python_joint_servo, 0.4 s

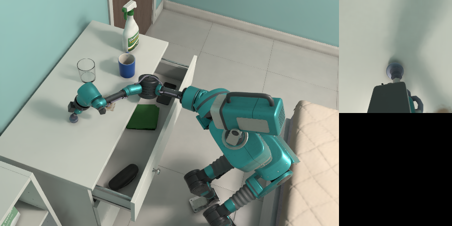R joints 111 54 -55 83 58 -91 33, 626 -430 225, 41 -18 -89, -24 -97 9, 40. Torso joints 228. Camera 709 462 1405, -32 -51 -80, -89 44 8
arm.servo_j([1.933, 0.947, -0.961, 1.450, 1.008, -1.585, 0.572])
arm.gripper.move(0.040)
torso.move(0.228)

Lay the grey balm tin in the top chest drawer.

arm.servo_j([2.019, 0.911, -0.947, 1.373, 1.088, -1.738, 0.521])
